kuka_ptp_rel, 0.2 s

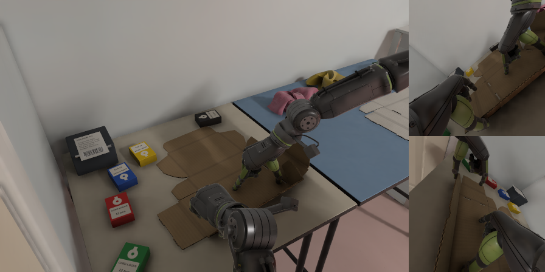R joints 98 12 -119 81 107 -27 -6, 515 64 12, 1 0 -100, 39 92 0, 74, tips 15 -14 122, 15 106 124, 6 44 74, -10 40 66, -21 39 60. L joints 8 33 -7 131 21 -75 22, 468 237 50, 34 -3 -94, -93 11 -34, 49, tips 15 -3 125, 15 -90 125, 6 -44 74, -10 -40 66, -21 -39 60. Torso joints 285. Base. Camera 70 495 616, 69 -42 -59, -54 -84 -3

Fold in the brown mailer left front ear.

R: GRIP(59.3)
L: PTP_REL {A1 5.38, A2 -1.05, A3 -1.25, A4 -5.25, A5 3.08, A6 0.14, A7 -1.02}
L: GRIP(48.1)
